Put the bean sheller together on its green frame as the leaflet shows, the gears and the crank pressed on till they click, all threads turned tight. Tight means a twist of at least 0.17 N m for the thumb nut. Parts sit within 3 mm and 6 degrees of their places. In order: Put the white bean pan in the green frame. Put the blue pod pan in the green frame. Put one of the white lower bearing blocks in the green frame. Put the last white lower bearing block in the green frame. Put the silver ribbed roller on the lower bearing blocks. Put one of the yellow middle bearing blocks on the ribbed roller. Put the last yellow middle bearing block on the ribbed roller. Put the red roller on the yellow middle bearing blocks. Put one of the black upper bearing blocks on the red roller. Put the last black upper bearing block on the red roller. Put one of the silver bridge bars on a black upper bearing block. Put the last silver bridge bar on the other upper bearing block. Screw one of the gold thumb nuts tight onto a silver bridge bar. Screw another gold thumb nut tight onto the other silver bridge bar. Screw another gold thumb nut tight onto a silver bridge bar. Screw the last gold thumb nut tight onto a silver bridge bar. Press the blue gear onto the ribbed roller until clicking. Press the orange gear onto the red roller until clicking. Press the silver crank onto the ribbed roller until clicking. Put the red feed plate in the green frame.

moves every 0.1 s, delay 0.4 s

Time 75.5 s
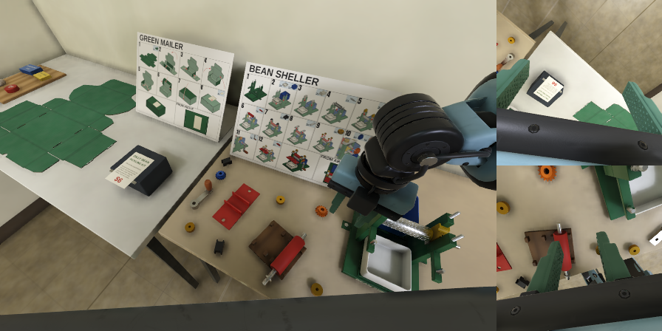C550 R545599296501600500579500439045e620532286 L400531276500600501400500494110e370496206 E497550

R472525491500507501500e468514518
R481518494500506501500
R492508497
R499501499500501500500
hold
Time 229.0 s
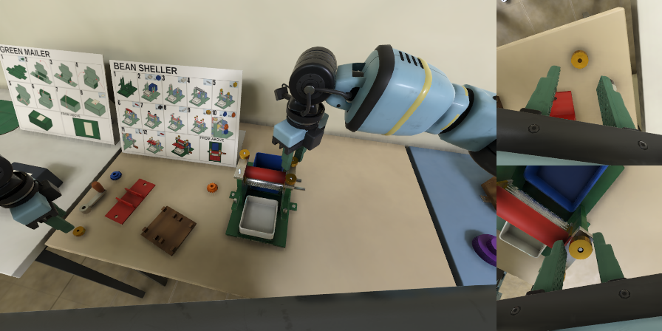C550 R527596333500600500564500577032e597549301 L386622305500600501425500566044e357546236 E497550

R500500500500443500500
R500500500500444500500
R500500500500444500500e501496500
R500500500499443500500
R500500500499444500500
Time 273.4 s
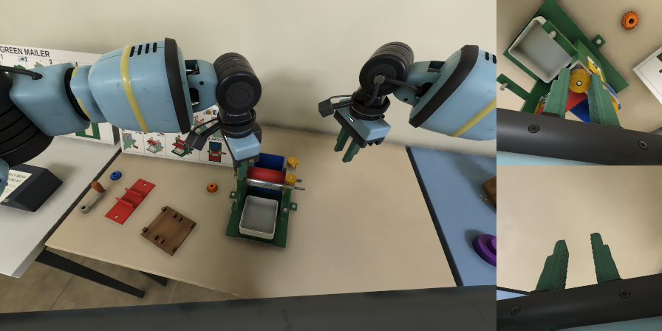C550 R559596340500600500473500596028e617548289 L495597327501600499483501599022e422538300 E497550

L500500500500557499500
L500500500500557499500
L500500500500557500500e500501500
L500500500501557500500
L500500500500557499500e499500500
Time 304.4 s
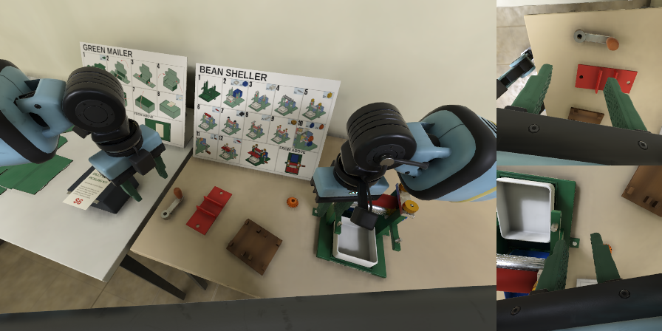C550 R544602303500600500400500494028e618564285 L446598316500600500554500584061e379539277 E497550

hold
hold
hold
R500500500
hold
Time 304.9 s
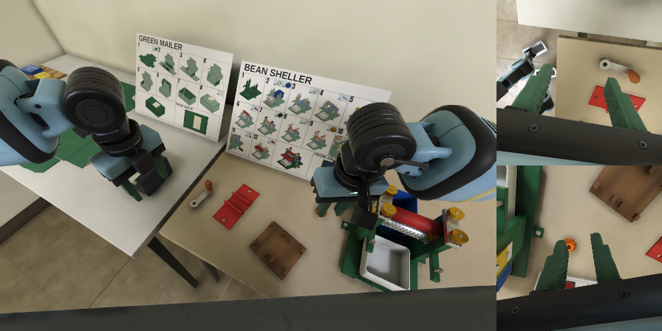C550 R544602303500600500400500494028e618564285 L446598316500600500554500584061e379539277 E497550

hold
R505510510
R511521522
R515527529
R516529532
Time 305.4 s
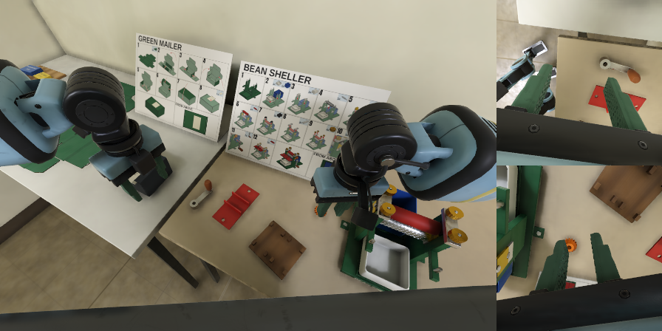C550 R544602303500600500400500494028e618564286 L446598316500600500554500584061e379539277 E497550

R514527529500501500500
R511522524
R506512513
R502504504
R500500500501500499500
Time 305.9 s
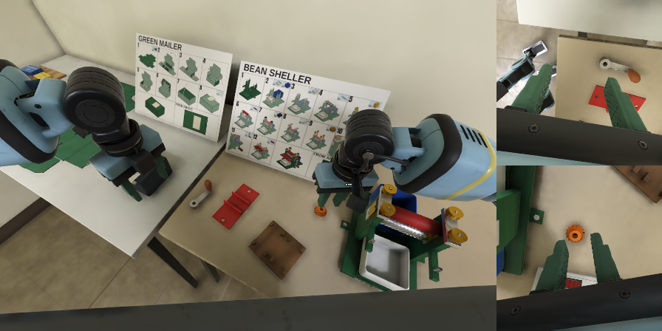C550 R551615318499600499400499495028e619567282 L446598316500600500554500584061e379539277 E497550

hold
hold
R500510501
R499521501
R499526500
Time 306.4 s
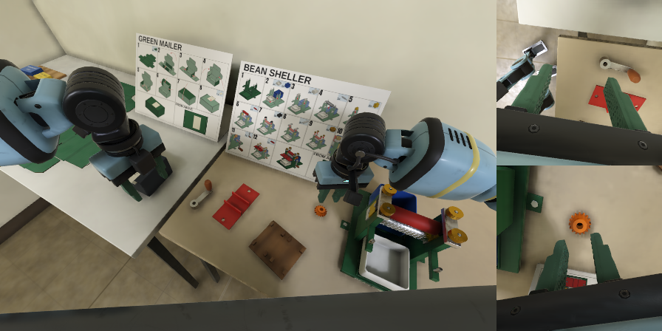C550 R552619321500600500400500495028e619568282 L446598316500600500554500584061e379539277 E497550

R499525500
R500523499
R500519499
R500511500
hold
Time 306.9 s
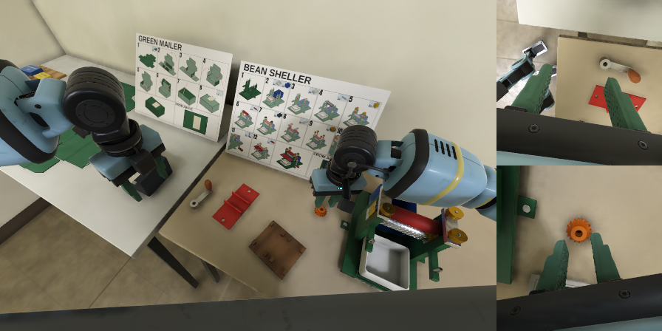C550 R552629321500600500400500495028e618572281 L446598316500600500554500584061e379539277 E497550

hold
R500501500500500501472
hold
hold
R500501500
hold
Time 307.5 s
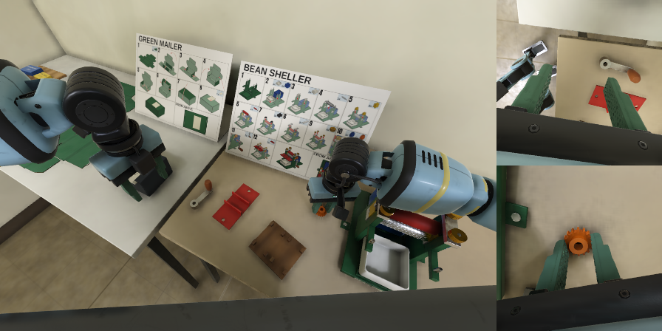C550 R552634321500600501400500495025e618574281 L446598316500600500554500584061e379539277 E497550

hold
R501486498489511500500
R502470497478521501500
R502460499473527504500
R503458500471529507500
R504457502471529511500
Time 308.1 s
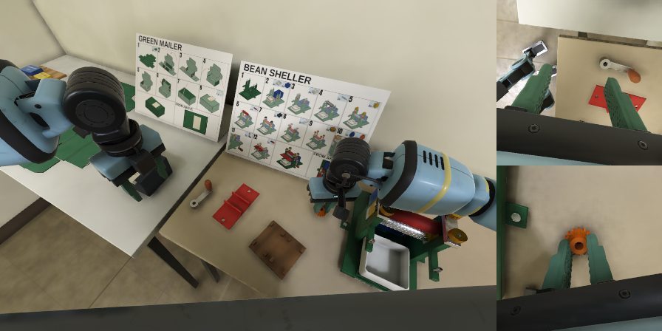C550 R552629321499599490400499506018e617574282 L446598316500600500554500584061e379539277 E497550

R504458505473530514500
R504460507475530516500
R505460509476530519500
R505463511479529522500
R504466513482529525500e519504479
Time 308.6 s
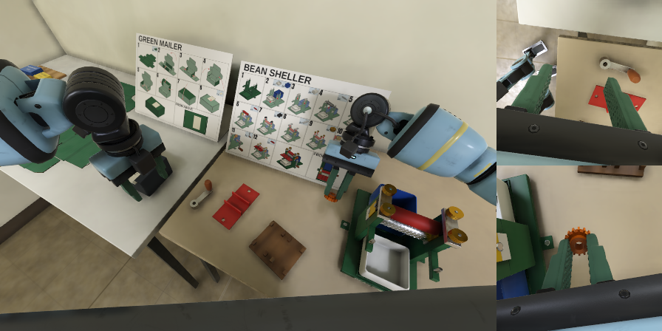C550 R554606322463579450419499558018e616570285 L446598316500600500554500584061e379539277 E497550

R503470513485530527500
R503473513487531528500
R502479512491530529500
R501485510495528528500
R501492506497518518500
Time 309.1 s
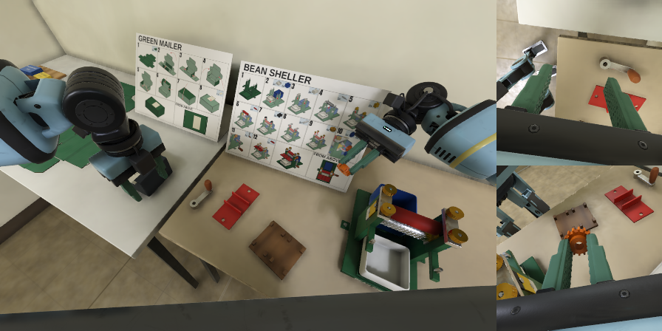C550 R556588328416537461457499590018e624571275 L446597315500600500554500584061e379539277 E497550

hold
hold
hold
hold
hold
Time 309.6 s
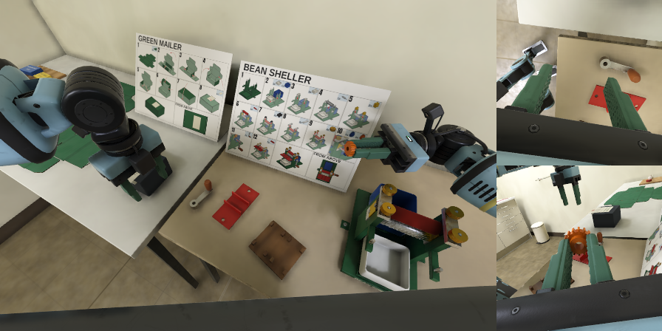C550 R557581332400499495495500600018e632577260 L446597316500600500554500584061e379539277 E497550

R499500499
R499500499
hold
R500500499
hold
hold
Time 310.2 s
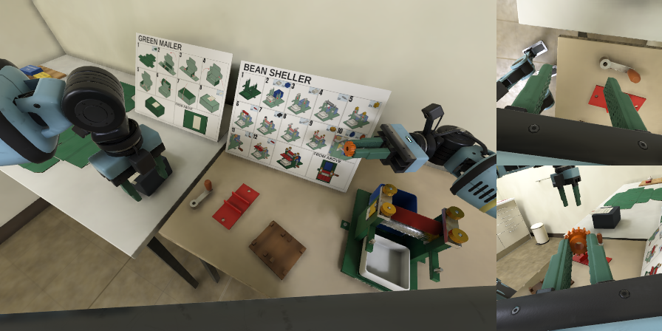C550 R557581332400499494494500600018e632577260 L446597316500600500554500584061e379539277 E497550

B500500496
B500500486
B500500472
B501499458
B501499446
B501499438
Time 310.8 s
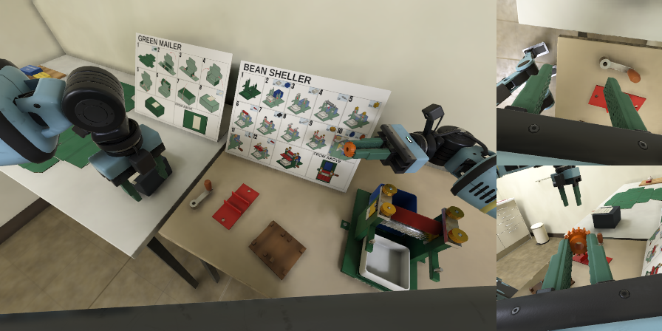C550 R557581331400499494494500600018e632577260 L446597316500600500554500584061e379539277 E497550

B501499431
B500499428
B500499428
B501499432
B501499438
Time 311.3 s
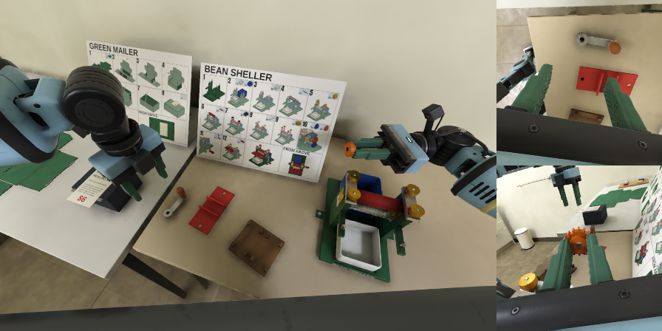C550 R557581331400499494494500600018e633577256 L446597316500600500554500584061e381539280 E497550

B501499448
B500500460
B500500474
R499500500 B500500488
hold
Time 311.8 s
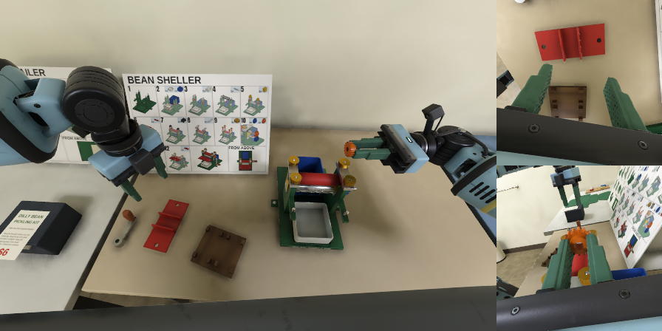C550 R557581331400499494494500600018e633577257 L446597315500600499554500584061e381539279 E497550

hold
hold
hold
R508511500
R515524500
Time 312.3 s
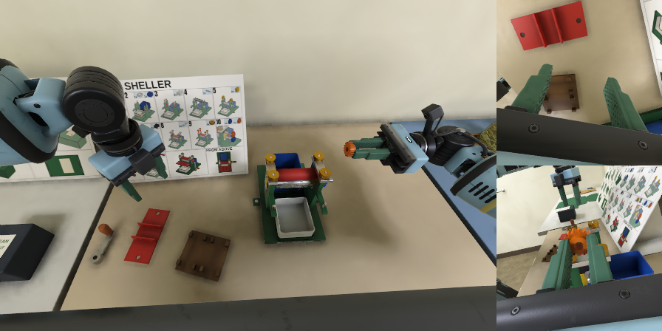C550 R557581332400499494494500600018e632577260 L446597315500600500554500584061e379539277 E497550

R517534500
R515539499
R506535499
R495527499
R485515499
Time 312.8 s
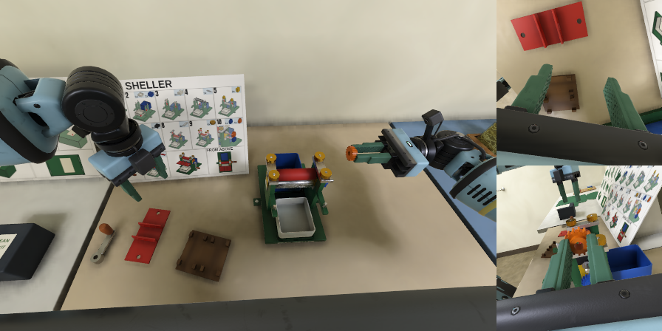C550 R561588332400499494494500600018e631580259 L446597316500600500554500584061e379539277 E497550

R481505499
R487500499
hold
hold
hold
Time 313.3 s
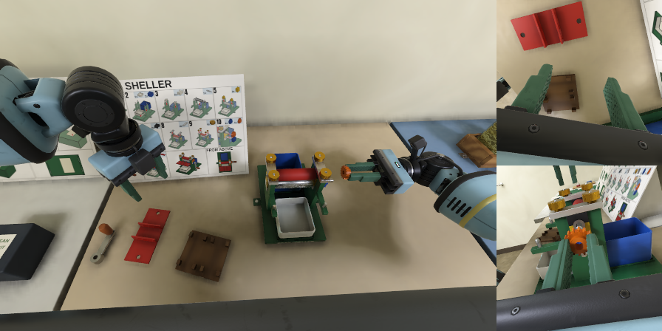C550 R560602331400499494494500600018e627585260 L446597315500600500554500584061e379539277 E497550

hold
hold
R500499501
hold
R500500501
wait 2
R495500500
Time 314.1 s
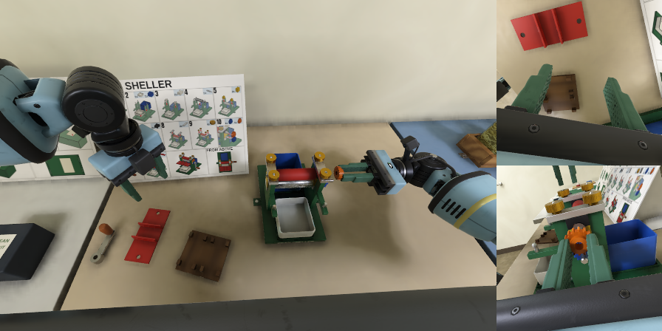C550 R558602331400499494494500600018e627585260 L446597316500600500554500584061e379539277 E497550

R491500499
R491500499
R493500499
R493500500
R493500500
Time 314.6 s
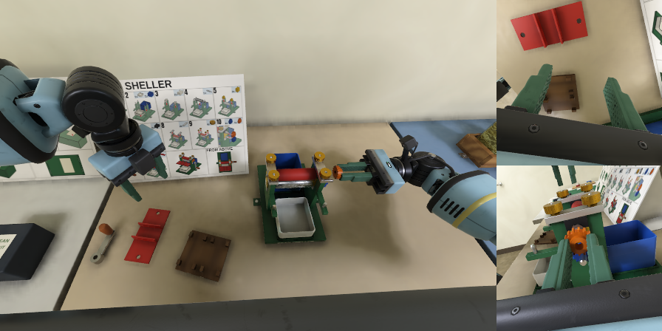C550 R556602331400499494494500600018e626586260 L446597316500600500554500584061e379539277 E497550

R495499500
hold
R500500500
hold
R500500500
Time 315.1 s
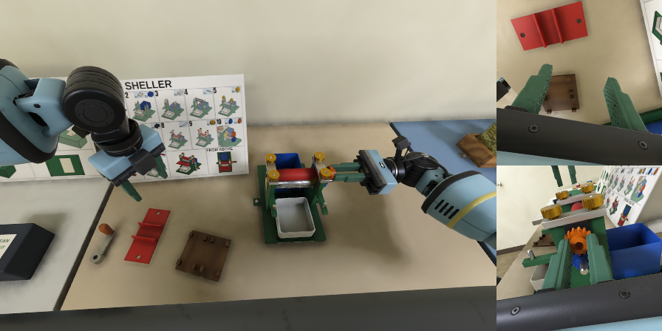C550 R552602331400499494494500600018e626587261 L446597316500600500554500584061e379539277 E497550

R496500500
R492500500
R491500499
R492500499
R491500499e499499502
R489500499e499500503
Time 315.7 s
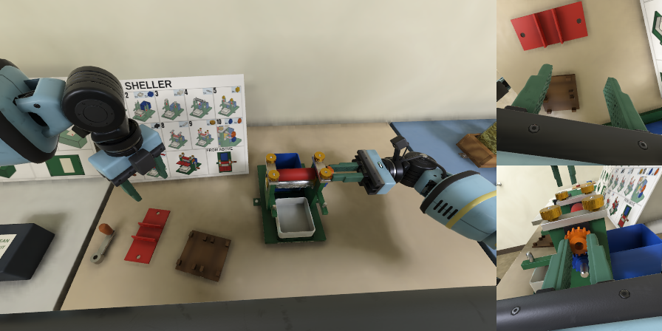C550 R550602331400499494494500600018e625587261 L446597316500600500554500584061e379539277 E497550

R489500499e498501502
hold
R495500500
R500500500
R504500500
